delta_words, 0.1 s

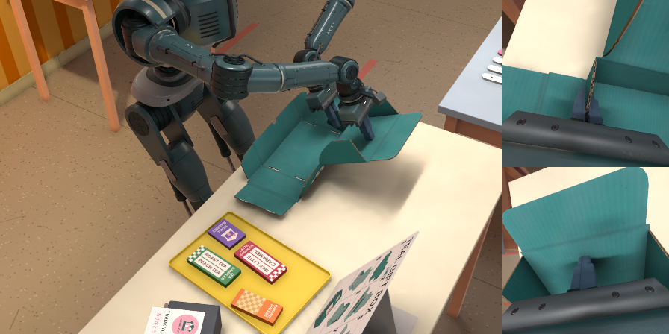R 275 1041 1247, 38 92 -9, -49 12 -86, 0. L 217 1144 1431, 43 86 -28, -54 0 -84, 3. Base. Camera 1179, -2 68 74, 100 3 0

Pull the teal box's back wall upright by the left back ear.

R right 11 down 36 near 7 tipaway 2 tipleft 4 L left 3 down 13 away 4 tipaway 1 tipleft 2 close 3 B500500500
